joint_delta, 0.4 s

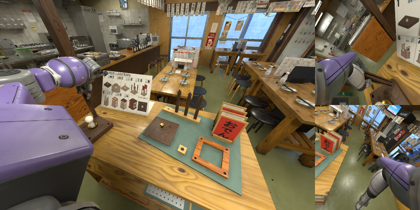R joints 85 88 -37 121 -97 82 -148, 421 -361 354, 0 0 -100, 100 0 0, 96, tips 15 -12 123, 21 106 124, 4 106 125, -13 107 122. L joints 77 91 -63 66 54 -89 75, 268 746 199, -25 -5 -97, 21 -98 -1, 7, tips 13 -34 122, 15 -68 124, 7 -45 62, -10 -43 56. Torso joints 472. Base. Head 40 37. Camera 132 55 555, 61 51 -60, 65 -76 0

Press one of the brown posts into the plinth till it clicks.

R500500500500500499500500 L525507536504482459459512t502511502i500497501m499502512r500502508 B500500500 E500500
